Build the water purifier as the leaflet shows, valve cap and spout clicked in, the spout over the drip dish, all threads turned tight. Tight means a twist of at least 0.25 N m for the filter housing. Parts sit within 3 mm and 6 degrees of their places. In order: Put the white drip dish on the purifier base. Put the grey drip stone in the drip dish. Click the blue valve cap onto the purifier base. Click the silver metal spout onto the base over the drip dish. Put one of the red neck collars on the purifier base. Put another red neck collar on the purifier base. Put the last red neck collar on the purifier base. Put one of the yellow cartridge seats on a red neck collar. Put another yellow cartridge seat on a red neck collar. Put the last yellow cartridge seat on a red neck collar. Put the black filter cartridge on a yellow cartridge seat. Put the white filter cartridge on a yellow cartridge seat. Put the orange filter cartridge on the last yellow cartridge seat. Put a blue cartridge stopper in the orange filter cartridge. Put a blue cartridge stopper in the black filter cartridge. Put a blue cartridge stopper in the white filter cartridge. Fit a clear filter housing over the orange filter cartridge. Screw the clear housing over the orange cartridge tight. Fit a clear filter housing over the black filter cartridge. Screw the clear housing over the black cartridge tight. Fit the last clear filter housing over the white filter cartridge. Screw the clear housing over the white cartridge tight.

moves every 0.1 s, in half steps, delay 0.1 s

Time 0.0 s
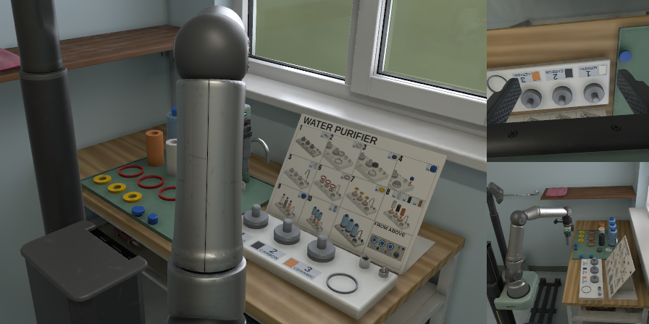C525 R492618507500600500428500570110e491540419

hold
B500503500
B500511500
B500522500
B500533500
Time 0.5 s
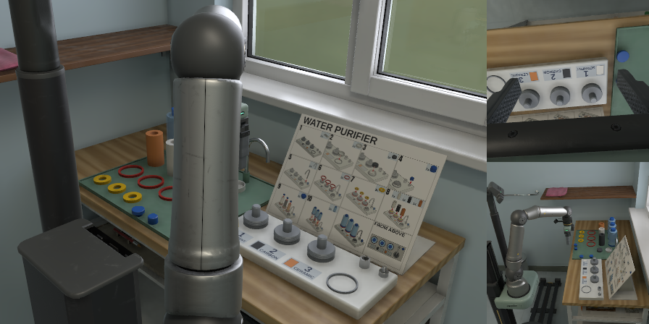C525 R489618511500600500428500570110e487540422

B500543500
B500550500
B500557500
B500561501
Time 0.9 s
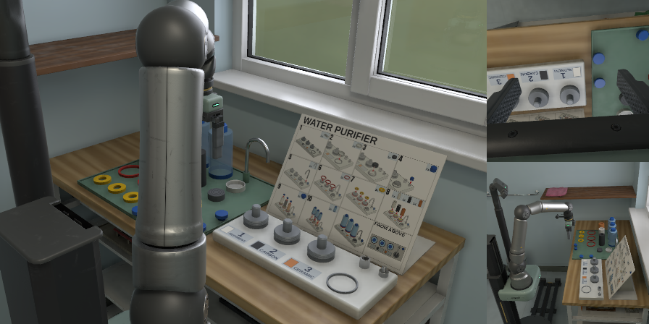C525 R473618526500600500428500570110e472540437

B501564501
B501565500
B500564500
B500561500
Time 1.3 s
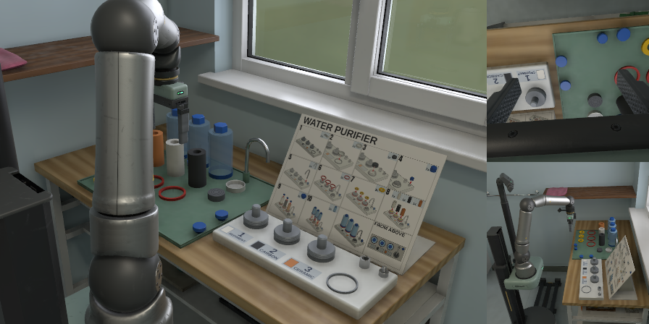C525 R452618546500600500428500570110e451540458

B500557500
B500550500
B500542500
B500534500
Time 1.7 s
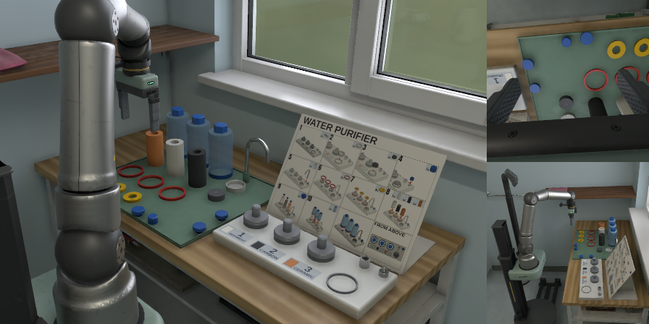C525 R437618561500600500428500570110e438540471

B500524501
B500513501
hold
hold
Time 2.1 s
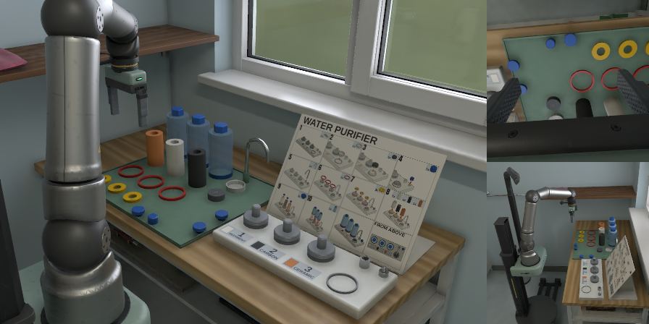C525 R431618567500600500428500569110e430540479

R511508505 B500500500
R522518514500500500494
R540534526
R555546535500500500490
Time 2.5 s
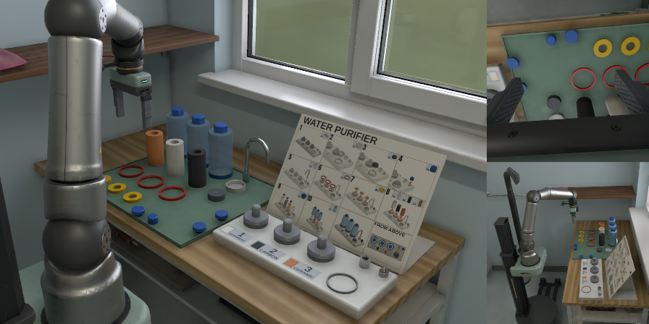C525 R434621569500600500428500569104e430541480

R565554543
R569558545500500500490
R571560544
R571560544502498499490
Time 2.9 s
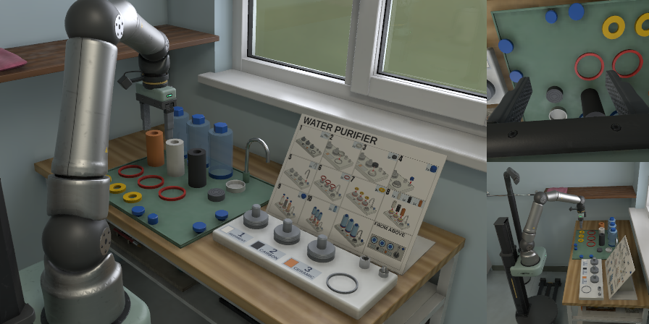C525 R449633579500600499428501569084e435546492

R569558545
R569558545
R571560544
R571558544
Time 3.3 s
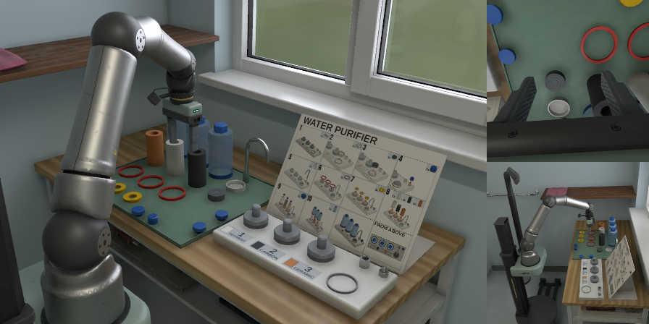C525 R464647589500600499427501569074e442554506

R571558544
R569558545
R571560544
R568562543
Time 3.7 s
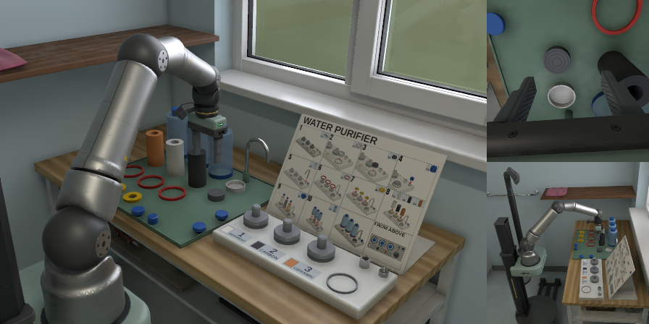C525 R480660599500600499427501569074e450567518

R567564542
R564564541
R552560534
R540554526
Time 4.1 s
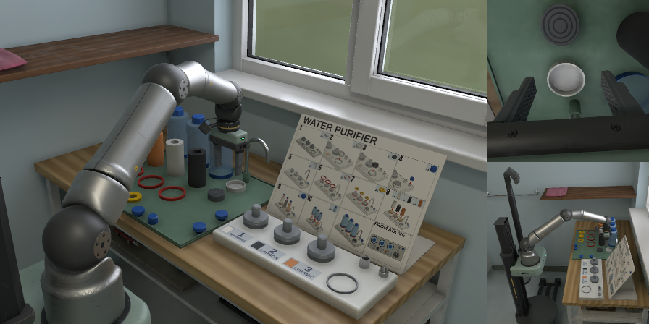C525 R495676609500600499428500569074e461589530

R525540515
R512526507
R503512501
R500504500
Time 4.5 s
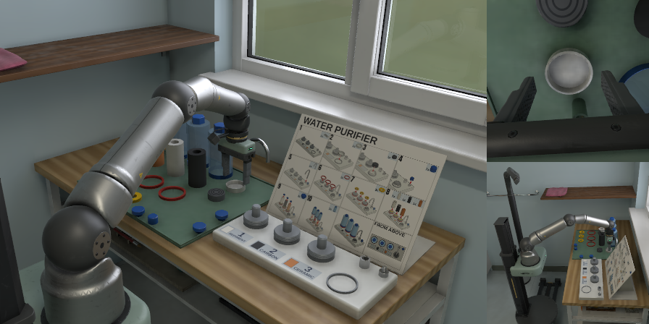C525 R499682611500600500427500569074e464595532

hold
hold
R498512501500498500500
R498526501
R498530501
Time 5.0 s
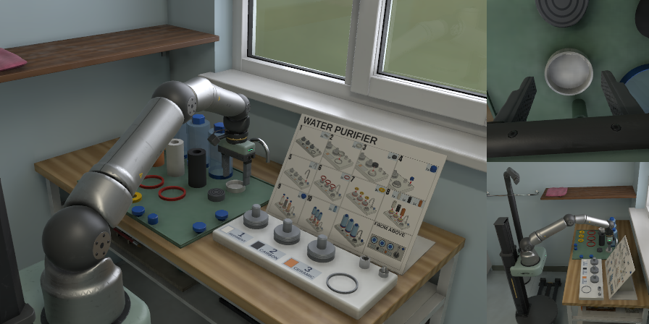C525 R499684611500600500427500568074e464597533

R500524500
R500512500
R500504500
hold
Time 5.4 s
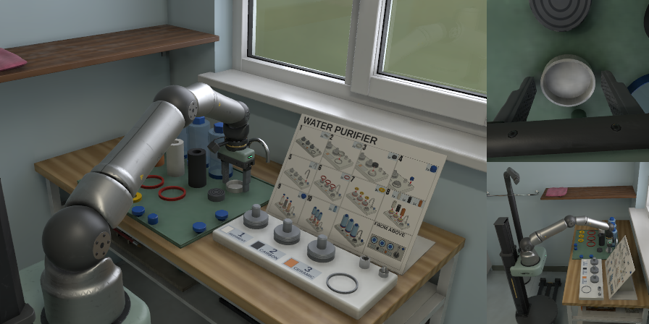C525 R499688611500600500427500568074e464598534

R500500500500500500481
hold
R500500500
hold
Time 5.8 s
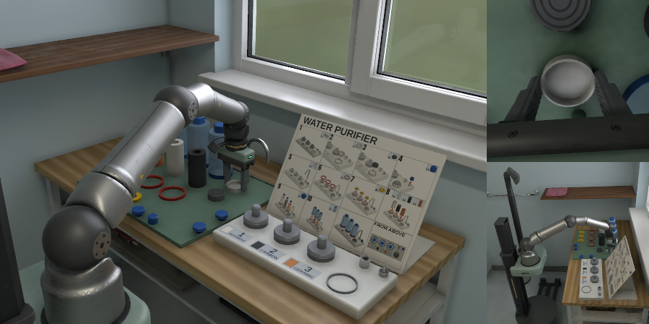C525 R498688611500600500427500568058e464598534

hold
R500500500500500500496
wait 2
R500486500
R502470496
R509450482
R519436460
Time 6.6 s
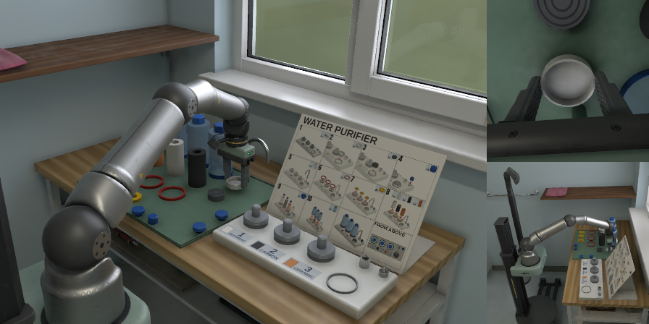C525 R499684610500600500427500568058e464596533

R529438439
R536452422
R541466414
R543474410
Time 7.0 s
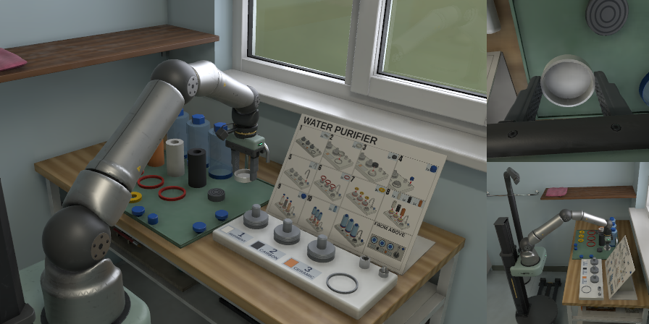C525 R507671593500600500427500568058e466577520

R543482410
R545486409
R544488408
R544490408
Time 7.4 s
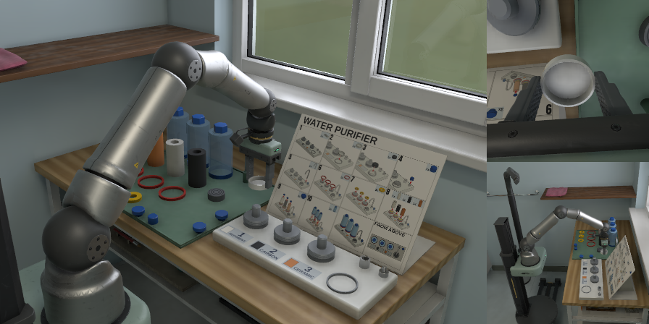C525 R517667573500600500427500568058e469567508

R545494409
R545496409
R545496409
R544496408
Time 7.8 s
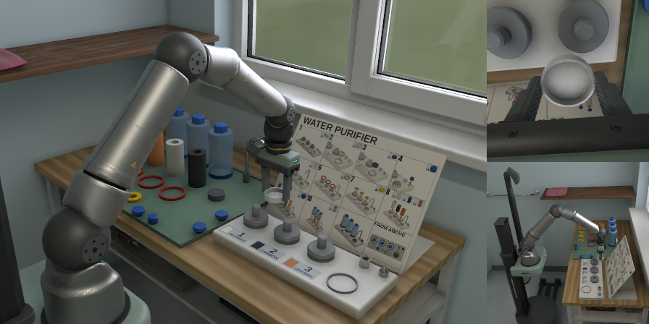C525 R527666553500600500427500568058e472561498

R544496408
R544496408
R544498408
R545498409
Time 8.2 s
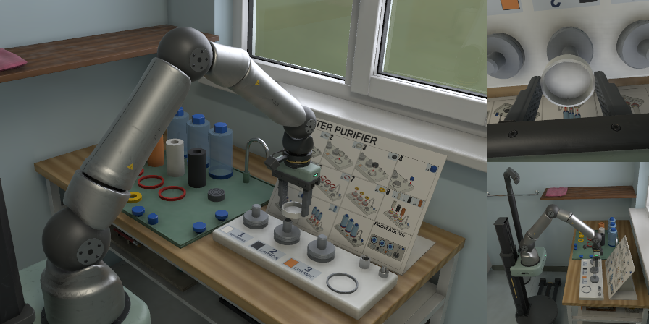C525 R536666535500600500427500568058e475558490

R545498409
R546500408
R544504408
R544508408
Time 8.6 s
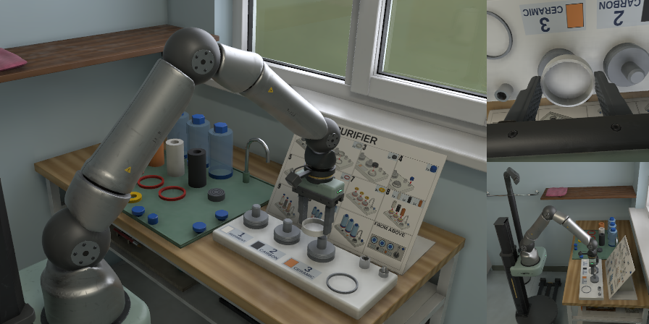C525 R548666512500600500427500568058e480556479

R543514410
R541522414
R534532429
R526540446
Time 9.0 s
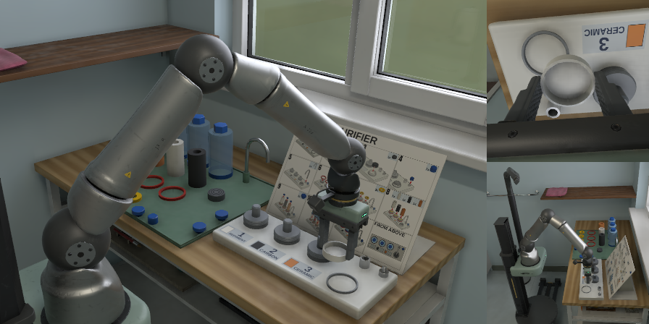C525 R557671493500600500427500568058e486559473

R516536470
R507526488
hold
hold
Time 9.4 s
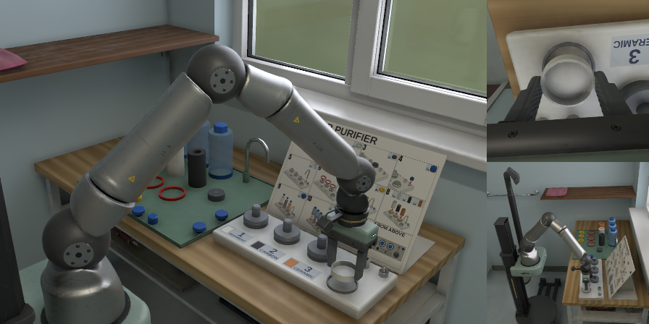C525 R559676489500600500427500568058e490562472

R500500500
hold
R500504500
R497514499
R496526501
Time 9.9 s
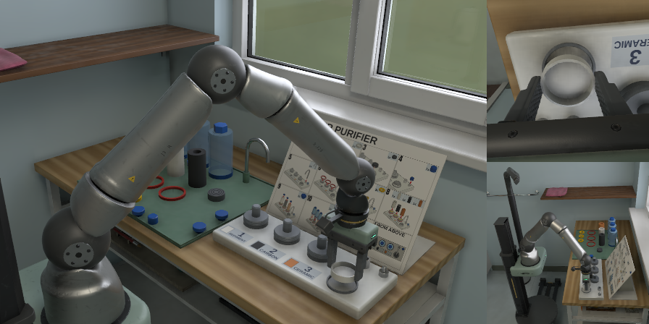C525 R559677489500600500427500568058e490562472

R497528499
R500524500
R500514500
hold
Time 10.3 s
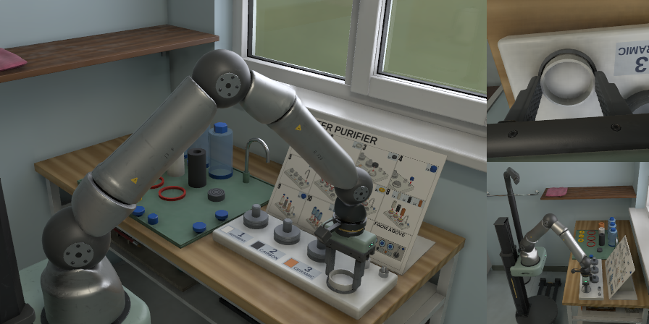C525 R558683489500600500427500568059e492564472

hold
R500502500498500501514
R500500500
hold
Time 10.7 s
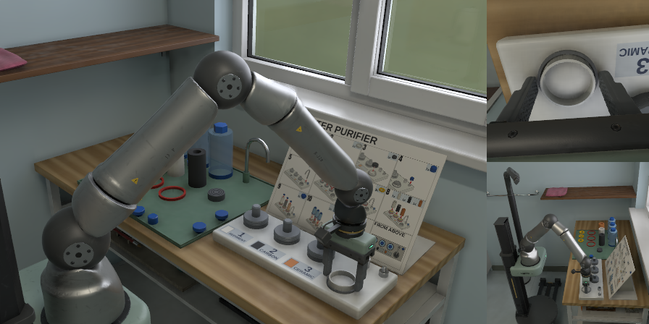C525 R558683489499600499427500568072e493564473

hold
R500492500
R498480501
R482470512
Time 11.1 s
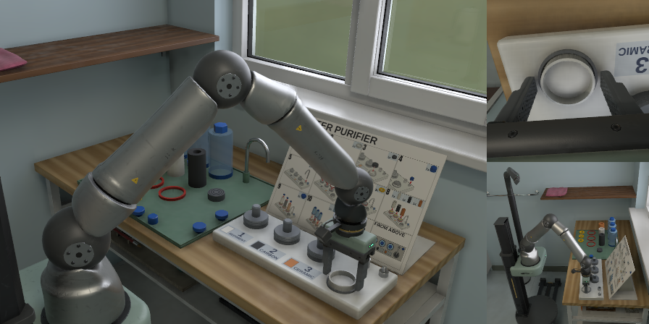C525 R558681489500600499427500568072e491563472

R456468532
R434472549500500500497
R421484558
R416492562
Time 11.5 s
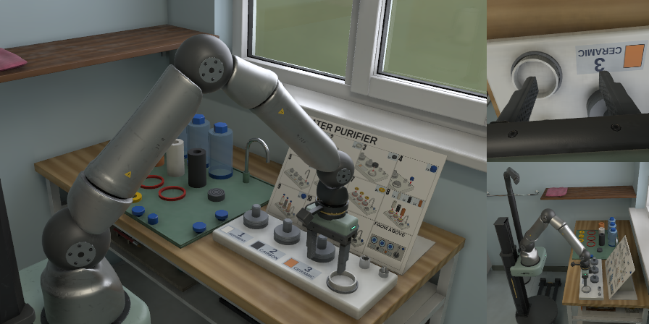C525 R545675499500600499427500568069e482556476

R416496562501500502500
R416500562
R417502563
R421500568500500500496
